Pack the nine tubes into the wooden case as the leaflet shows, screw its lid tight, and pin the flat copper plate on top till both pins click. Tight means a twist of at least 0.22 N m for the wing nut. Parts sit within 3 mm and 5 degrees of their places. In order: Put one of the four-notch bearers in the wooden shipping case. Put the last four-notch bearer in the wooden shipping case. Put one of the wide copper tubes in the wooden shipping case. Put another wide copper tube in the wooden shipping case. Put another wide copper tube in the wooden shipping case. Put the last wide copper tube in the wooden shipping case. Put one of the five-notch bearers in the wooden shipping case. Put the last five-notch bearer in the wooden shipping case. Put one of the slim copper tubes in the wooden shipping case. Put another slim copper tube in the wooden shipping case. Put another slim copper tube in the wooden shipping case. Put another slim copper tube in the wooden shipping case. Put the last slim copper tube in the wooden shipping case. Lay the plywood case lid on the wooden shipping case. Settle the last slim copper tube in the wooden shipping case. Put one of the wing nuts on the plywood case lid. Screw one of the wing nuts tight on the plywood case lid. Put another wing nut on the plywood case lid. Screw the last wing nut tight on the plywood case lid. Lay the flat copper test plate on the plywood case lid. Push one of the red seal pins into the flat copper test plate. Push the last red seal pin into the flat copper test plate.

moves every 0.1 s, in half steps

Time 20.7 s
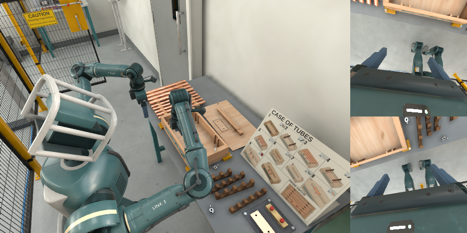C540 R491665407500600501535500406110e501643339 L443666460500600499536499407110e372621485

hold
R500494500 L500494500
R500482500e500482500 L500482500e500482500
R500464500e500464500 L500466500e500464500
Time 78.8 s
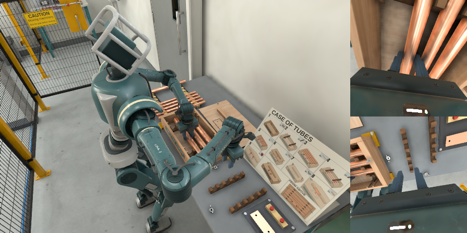C540 R537689390500600500542500409030e485635336 L497728465498600498590502543033e472666535

L500480500
L500458500
L499432502
L498414505500498500500
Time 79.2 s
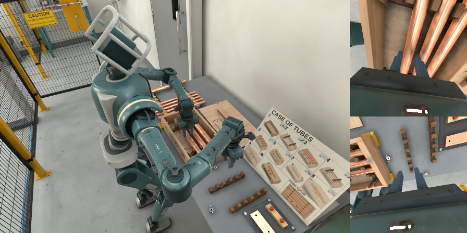C540 R537689390500600500542500409030e485635336 L497719465498600498590502543033e474662536

L493406521500492500500
L486410540500486500500
L477428564500480500500
L471452583502474501500e467470577
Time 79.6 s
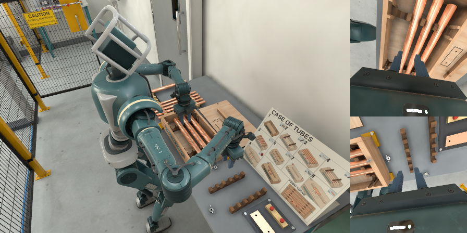C540 R537689390500600500542500409030e485635336 L494700473499600498585502552033e472654544

L467476597502468501500e454466587
L467490602500466500500e440474594
L466500603500466500500
L466504603500466500500
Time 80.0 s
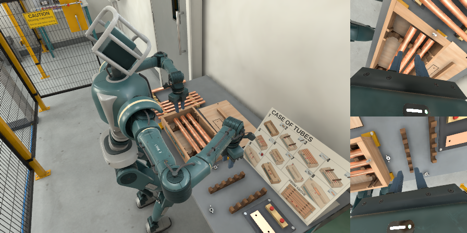C540 R537689390500600500542500409030e485636336 L486697495500600498570502571033e460649564

L465506603499466502500
L465508601501466503500
L465508601502468501500
L467508602502468501500
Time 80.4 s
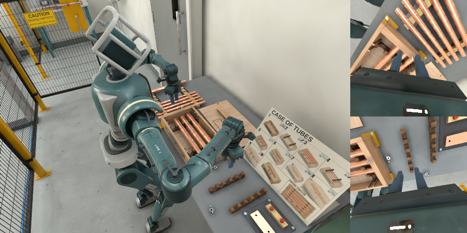C540 R537689390500600500542500409030e485636336 L479698517500600498550502587033e438649580

L466508603502466501500
L465508601500466500500
L465506601500466500500
L465506601502466501500
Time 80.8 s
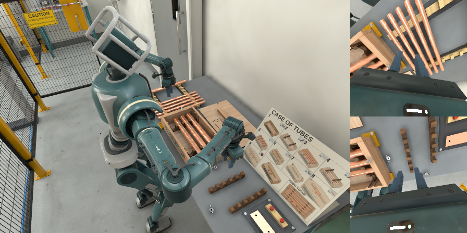C540 R537689390500600500542500409030e485636336 L472699536500600498529502596033e413647587

L467508602502466501500
L467508602500468500500
L465506603500468500500
L465506601502466501500
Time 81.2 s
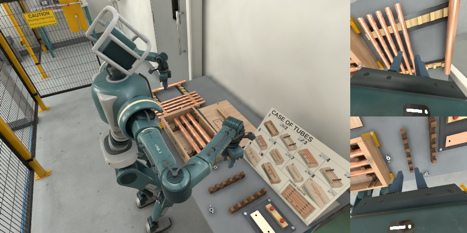C540 R537689390500600500542500409030e485636336 L463701561501600499501501600033e393643587

L465508601501466503500
L467508602500466500500
L465508601500466500500
L466508599502468501500
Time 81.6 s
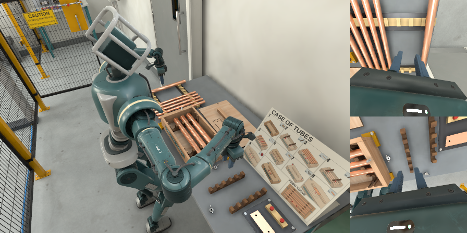C540 R537689390500600500542500409030e485636336 L455702583500600499475501597033e381639584

L469508593502470501500
L474510581500474500500
L482514553500482500500
L492518527502490501500
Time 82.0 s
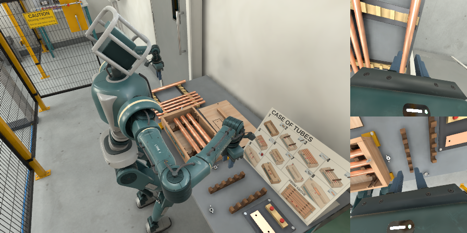C540 R537689390500600500542500409030e485636336 L449705600500600499457501591033e378638583

L498514510
hold
hold
hold
hold
